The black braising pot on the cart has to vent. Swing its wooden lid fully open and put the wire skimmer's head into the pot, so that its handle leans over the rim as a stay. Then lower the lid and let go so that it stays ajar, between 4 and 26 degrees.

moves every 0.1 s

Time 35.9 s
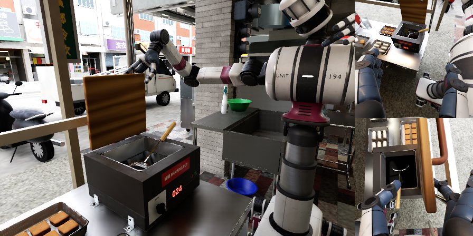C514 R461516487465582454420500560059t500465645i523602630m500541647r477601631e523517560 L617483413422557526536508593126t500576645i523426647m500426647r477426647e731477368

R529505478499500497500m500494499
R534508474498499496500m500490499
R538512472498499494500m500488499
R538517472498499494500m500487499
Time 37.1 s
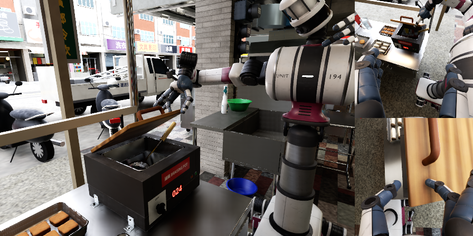C514 R499544458476584451421512560048t500464645i523602630m500530646r477601631e525521561 L617483413422557526536508593126t500576645i523426647m500426647r477426647e731477368

R513530490502499501500m500496500
R510526492502500501500m500498500
R508521494
R505515497501500500500m500500501
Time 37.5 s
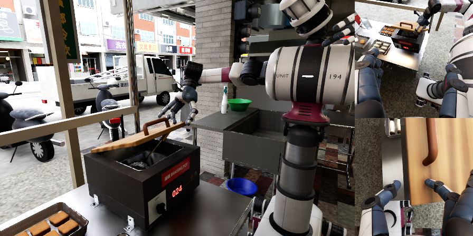C514 R504556455475585454420509560047t500464645i523602630m500529646r477601631e524519560 L617483413422557526536508593126t500576645i523426647m500426647r477426647e731477368

R503511498m500501501
R502507499
R501503500500500500500m500503501
Rm500503501
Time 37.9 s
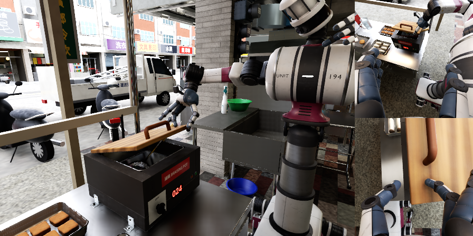C514 R505559454475585454420509560048t500464645i523602630m500530646r477601631e524519560 L617483413422557526536508593126t500576645i523426647m500426647r477426647e731477368

Rm500504501
hold
R499501499m500504500
R500503499m500504500
R501505499
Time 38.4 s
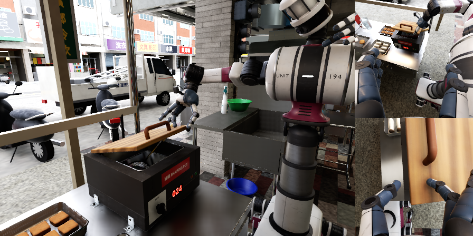C514 R505559454475585454420509560051t500464645i523602630m500533647r477601631e524519560 L617483413422557526536508593126t500576645i523426647m500426647r477426647e731477368

R501506499501500501500m500503500
R501506499m500503500
R501507499
R501507499
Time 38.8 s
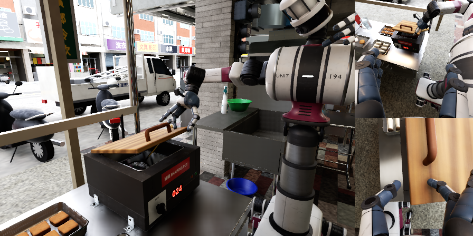C514 R505561454473585455420507560053t500464645i523602630m500535646r477601631e523518559 L617483413422556526536508593126t500576645i523426647m500426647r477426647e731477368

R500500500500500500500
R499499500500500499500
R499500500m500500501
Rm500498500
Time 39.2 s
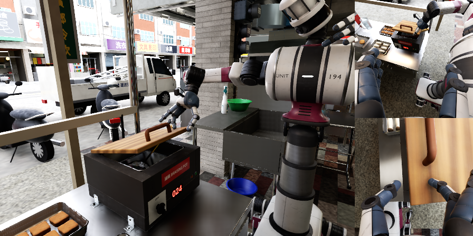C514 R505561454474585455420507560054t500464645i523602630m500536647r477601631e523518559 L617483413422557526536508593126t500576645i523426647m500426647r477426647e731477368

hold
Rm500497500
Rm500497500
R500495500m500497500
R501489500m500497500
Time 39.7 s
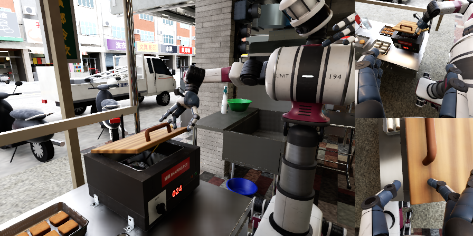C514 R505560454474585455420507560052t500464645i523602630m500534647r477601631e523519559 L617483413422557526536508593126t500576645i523426647m500426647r477426647e731477368

R502480500499500501500m500499500
R502472501499500502500
R503463501499500503500m500501500
R503457501499500503500
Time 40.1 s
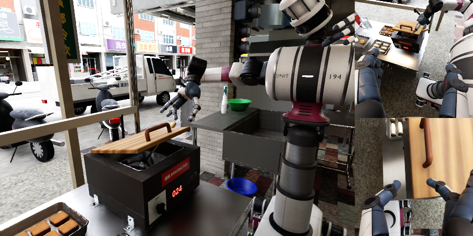C514 R506549454472584454420506560051t500464645i523602630m500533647r477601631e523518559 L617483413422557526536508593126t500576645i523426647m500426647r477426647e731477368

R503458501499500503500
R503462500499500503500
R502471500499500502500
R501479500
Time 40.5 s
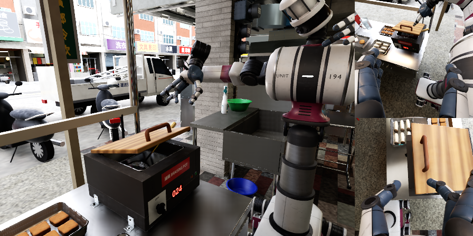C514 R507533455468582453420504560052t500464645i523602630m500534647r477601631e521514556 L617483413422557526536508593126t500576645i523426647m500426647r477426647e731477368

R501489500
R500496500
hold
R500500500
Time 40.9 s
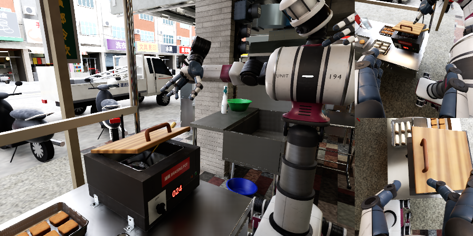C514 R507530455468582453420504560052t500464645i523602630m500534647r477601631e520512556 L617483413422557526536508593126t500576645i523426647m500426647r477426647e731477368

hold
hold
hold
hold
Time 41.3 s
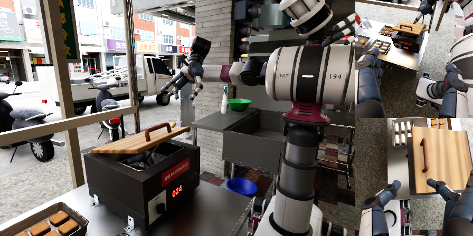C514 R507530455468582453420504560052t500464645i523602630m500534647r477601631e520512556 L617483413422557526536508593126t500576645i523426647m500426647r477426647e731477368

hold
hold
hold
hold
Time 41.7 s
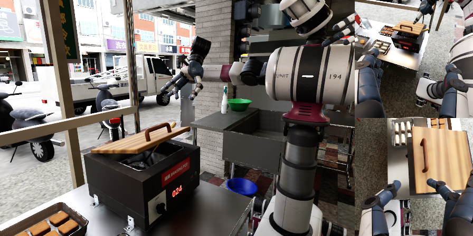C514 R507530455468582453420504560052t500464645i523602630m500534647r477601631e520512556 L617483413422557526536508593126t500576645i523426647m500426647r477426647e731477368

done
